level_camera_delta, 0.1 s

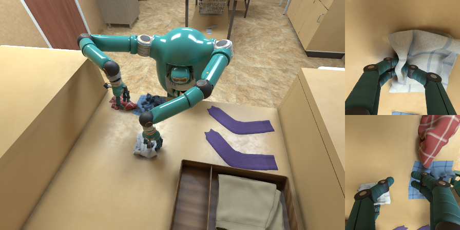R -309 724 704, 0 100 0, 21 0 98, 36, tips 0 -27 146, 12 26 147, -12 26 147. L -142 864 503, 2 100 -1, -99 2 10, 0, tips 0 5 141, 12 -9 144, -12 -9 144. Base. Camera 878, -4 77 64, 100 5 0

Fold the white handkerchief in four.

R500500499500500500501t500500500i500499500m500500500 L500503500500500500500t500488494i500512495m500513494
